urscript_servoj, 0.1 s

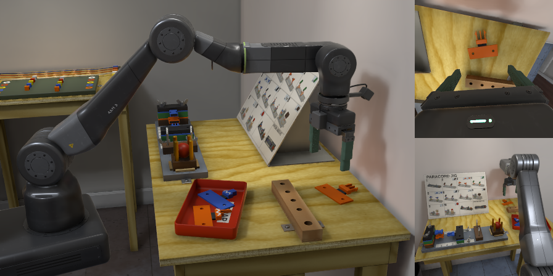R joints 23 55 35 0 90 -23, 666 -329 927, -1 0 -100, -1 -100 0, 110. Torso joints 338. Base. Camera -15 -1214 1395, 36 86 -36, 92 -40 -2
servoj([0.4011, 0.9661, 0.6088, -0.0030, 1.5696, -0.3954])
rq_move(0)
set_torso([0.338])
set_base([0.000, 0.000, 0.0000])

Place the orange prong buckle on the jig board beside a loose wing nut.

servoj([0.3928, 1.0455, 0.5590, 0.0012, 1.5337, -0.4309])
set_base([0.000, 0.000, -0.0002])
